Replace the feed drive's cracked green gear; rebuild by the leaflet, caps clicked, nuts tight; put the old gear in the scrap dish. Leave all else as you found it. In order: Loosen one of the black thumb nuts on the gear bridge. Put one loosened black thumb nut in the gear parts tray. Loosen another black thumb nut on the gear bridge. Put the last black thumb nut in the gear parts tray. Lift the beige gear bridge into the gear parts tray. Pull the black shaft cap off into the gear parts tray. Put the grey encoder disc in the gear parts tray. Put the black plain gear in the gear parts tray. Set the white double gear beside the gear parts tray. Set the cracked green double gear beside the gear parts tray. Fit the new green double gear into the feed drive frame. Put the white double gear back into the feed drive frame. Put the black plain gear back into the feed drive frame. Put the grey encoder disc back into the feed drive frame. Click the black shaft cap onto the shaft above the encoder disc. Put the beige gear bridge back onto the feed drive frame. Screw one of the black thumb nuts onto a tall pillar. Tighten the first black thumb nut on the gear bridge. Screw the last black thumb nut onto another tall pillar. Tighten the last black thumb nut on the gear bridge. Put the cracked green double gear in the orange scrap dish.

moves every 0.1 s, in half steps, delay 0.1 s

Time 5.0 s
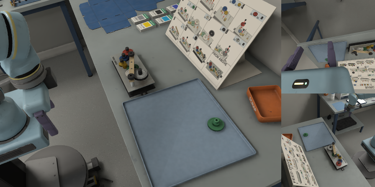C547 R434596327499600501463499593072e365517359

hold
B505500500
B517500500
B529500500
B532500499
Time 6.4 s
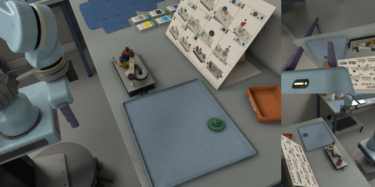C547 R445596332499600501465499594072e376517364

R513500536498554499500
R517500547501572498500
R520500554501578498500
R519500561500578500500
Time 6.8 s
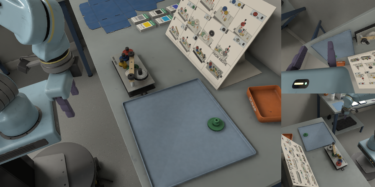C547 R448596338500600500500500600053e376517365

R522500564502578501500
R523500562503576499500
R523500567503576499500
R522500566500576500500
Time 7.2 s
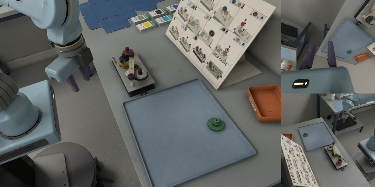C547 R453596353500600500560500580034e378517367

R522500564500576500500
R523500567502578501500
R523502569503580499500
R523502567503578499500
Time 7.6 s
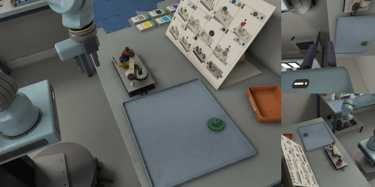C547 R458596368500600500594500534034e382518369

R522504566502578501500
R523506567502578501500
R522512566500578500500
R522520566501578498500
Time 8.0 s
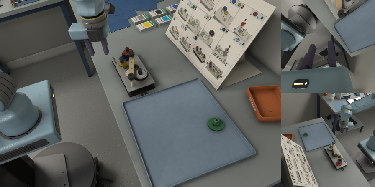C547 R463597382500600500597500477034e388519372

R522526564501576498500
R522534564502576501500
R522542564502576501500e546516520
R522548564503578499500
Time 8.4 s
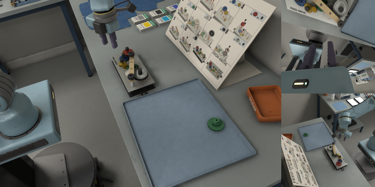C547 R467604396499600500569500428034e397522377

R516538548501560498500
R511524531500540500500
R506512516500526500500
R505510513501524498500
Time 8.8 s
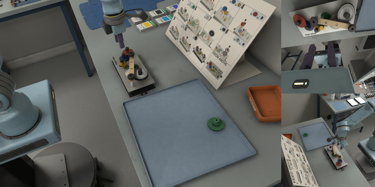C547 R471611405500600500536500407034e402524381

R504512515501522498500
R504514515502522501500
R504514515502522501500e506506522
R504514515500524500500e499508543
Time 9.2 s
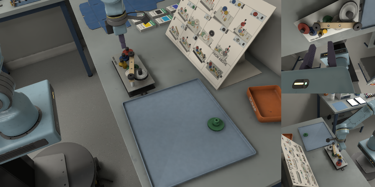C547 R472613408500600500519500402034e404526385

R504512517500524500500e494508559
R506512516500524500500e493512567
R506514516500526500500e491516570
R503510512498520499500e493514556
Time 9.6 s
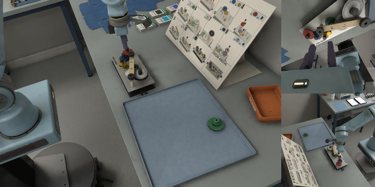C547 R473616412500600500501500400034e402528398

R502504505e494506528
R500500500500502500500
hold
hold
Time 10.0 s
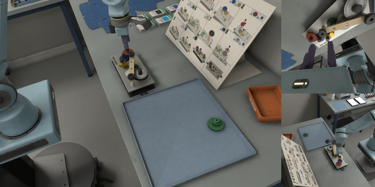C547 R473617413500600500494500400034e402529402

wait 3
R503504499
R507510499e503508512
R509520500e507512525
R508526501e509516530
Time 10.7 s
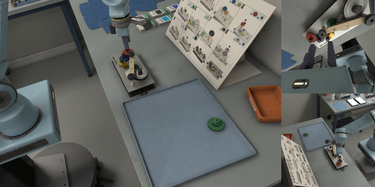C547 R474618413500600500494500400034e403531404

R509532500e511518531
R507534499e511518529
R503532499e509516526
R500530500e506514522
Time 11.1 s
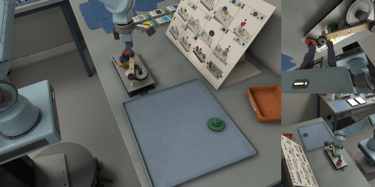C547 R476625412500600500494500400034e405535411

R500522500e504510517
R500514500500500500482e503508514
R500506504e498506514
R501502507e496506514
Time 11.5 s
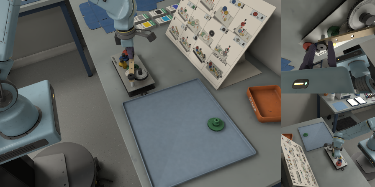C547 R475629413500600500494500400031e406537414

Re496504509
R500500500
hold
hold
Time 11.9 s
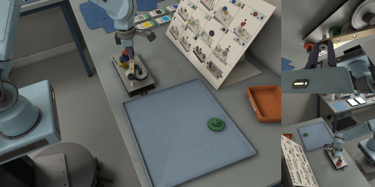C547 R476629414500600500494500400023e406537415

R500500500500500500490
hold
hold
R504500500500462500500
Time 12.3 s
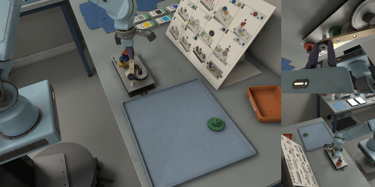C547 R476629414500600500494500400023e406537415

R509500500500424500500
R510500502500398500500
R509498504498386499500
R508498506498384499500
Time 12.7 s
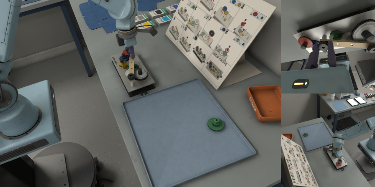C547 R477629414500600500550500413023e409536409

R508498508500380500500
R505498509500378500500
R502498510500378500500
R500498509498380499500
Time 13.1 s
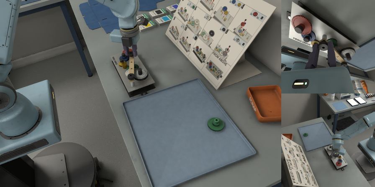C547 R478629416500600500599500485023e412535402

R499498508499382497500
R497498507501382498500
R495498507501380498500
R494498504499378497500
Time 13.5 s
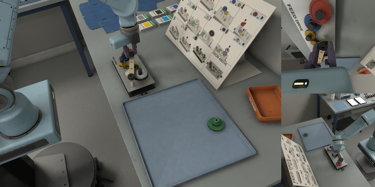C547 R478629419499600500574500567023e414534396

R493498501499382497500
R492498499501382498500
R493498497501384498500
R493498495499384497500
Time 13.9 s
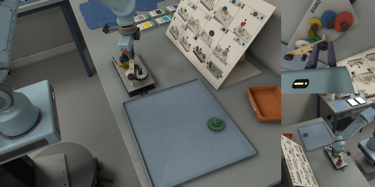C547 R475629420499600500495500600023e415533390

R494496493501386498500
R495496491501386498500
R496496489501384498500e509498460
R498496488501386498500
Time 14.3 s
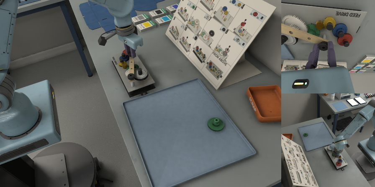C547 R473629418499600499422499562023e417533382

R501496487501390498500
R503496488502390496500
R505496489502390496500
R507496488501392498500
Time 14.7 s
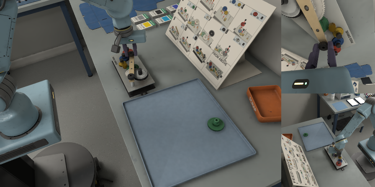C547 R473629416499600499401499485023e419533375

R509496489501392498500
R510496491502392496500
R512496492502392496500
R513496495501392498500
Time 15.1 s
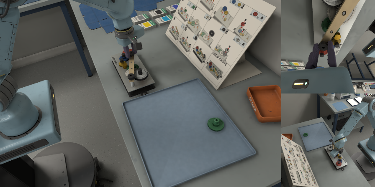C547 R474629414499600499443499418023e422535369

R513494495501398498500
R512494497501410498500
R508494497501442498500
hold
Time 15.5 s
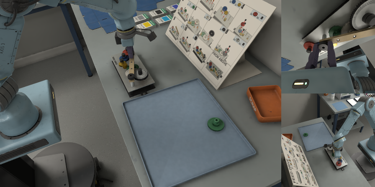C547 R476629414499600499510499401023e425538364

hold
hold
R503494493501502498510
R504494491
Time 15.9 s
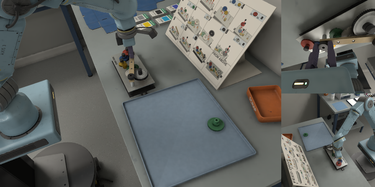C547 R476629414500600499515499401023e426538364

R502496490
hold
hold
R499500502500506500500
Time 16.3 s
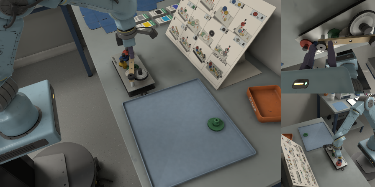C547 R476629412500600500514500401033e425538363

R495502502502536501500
R490502502502572501500
R488502503500594500500
R486500507499604502500
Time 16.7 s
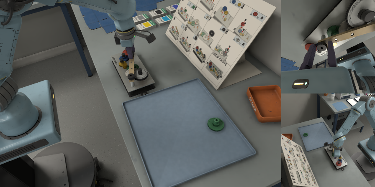C547 R475629413500600500469500405033e422536367

R485500509502608501500
R489500510502610501500
R493500512500608500500e488492528
R494500513499606502500
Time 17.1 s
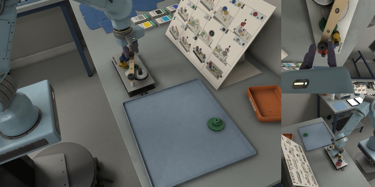C547 R472629415500600500410500457033e419533374

R496500514500610500500
R500500515500608500500
R503500514502610501500
R505500513502610501500
